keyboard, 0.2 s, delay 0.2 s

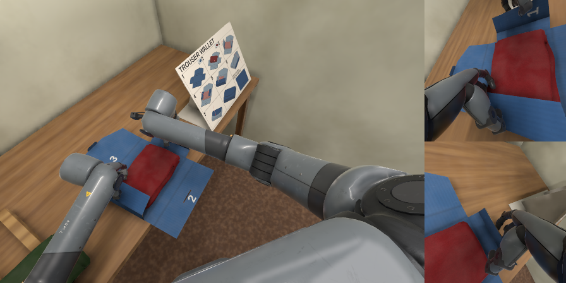R -169 629 470, -3 95 -32, 0 32 95, 29, tips 17 15 108, 27 78 109, 6 44 75, -13 40 66. L -315 658 286, 7 96 -27, 22 -28 -94, 30, tips 17 -15 108, 27 -79 109, 6 -44 74, -13 -41 67. Base. Camera 689, 0 81 59, 100 0 0

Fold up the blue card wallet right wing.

R> a10 f2 s22 k1 q3 j5 x1 index 0 -1 0 L> z2
